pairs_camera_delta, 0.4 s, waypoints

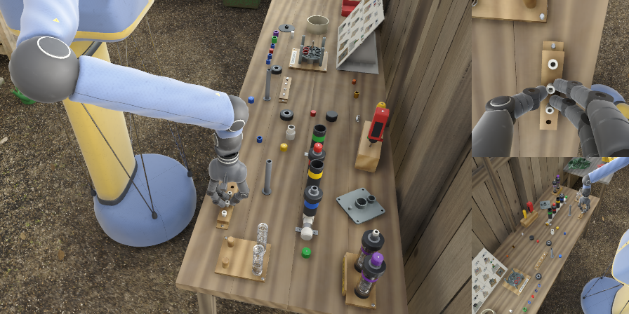R -25 133 1255, -1 71 70, -98 -15 13, 5, tips 0 -16 178, 15 14 179, -15 9 179. Base. Camera 1019, 0 -71 -70

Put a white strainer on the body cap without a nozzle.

position x=+2 y=-7 z=-7 rotation rx=+0.0 ry=+0.1 rz=+0.1 grip=-5 thumb thumb_x=+0 thumb_y=+5 thumb_z=-3 index index_x=+0 index_y=-6 index_z=-2 middle middle_x=+0 middle_y=-3 middle_z=-1 | base forward=+0 left=+0 turn_left=+0.0
